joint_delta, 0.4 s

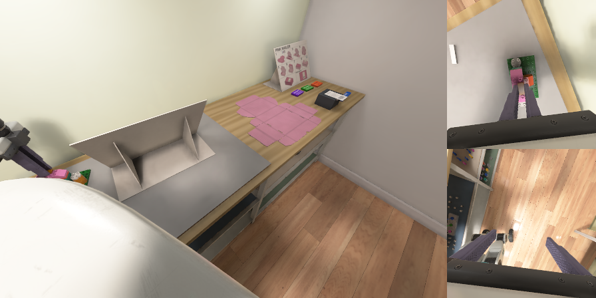R joints 115 79 -87 120 -71 111 -126, 330 -362 306, 0 0 -100, -16 -99 0, 128. L joints 74 117 -95 73 103 -74 -85, 113 750 115, 0 0 -100, 61 79 0, 15. Torso joints 394. Base. Head 30 46. Camera 140 40 564, 60 35 -72, 50 -87 0

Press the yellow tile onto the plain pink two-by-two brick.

L500500498501500502500517 B500500500 E499500
